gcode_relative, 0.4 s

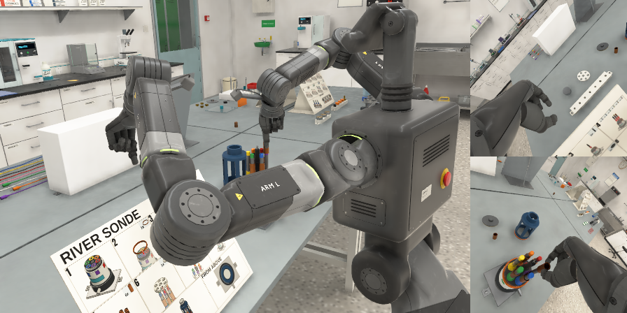R 413 -14 255, 2 -1 -100, 70 -71 2, 4, tips 15 34 124, 15 61 125, 7 45 64, -10 42 57, -21 41 52. L 383 440 331, 0 0 -100, -100 0 0, 9, tips 15 -30 124, 15 -65 125, 6 -43 74, -10 -40 66, -22 -39 60. Base. Camera -345 830 626, 69 -64 -34, -69 -72 -3

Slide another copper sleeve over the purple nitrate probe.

T1 G91 G1 X-1.3 Y-0.2 Z-36.9 A6.8 B-6.4 C-0.3 S0.5
